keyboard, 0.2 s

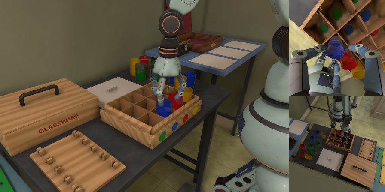R 81 358 685, 0 100 -1, 37 1 93, 71, tips 0 -44 146, 38 22 147, -38 22 146. Base. Camera 482, 1 46 89, 100 -3 0

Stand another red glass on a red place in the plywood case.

> d2 r1 w31 q2
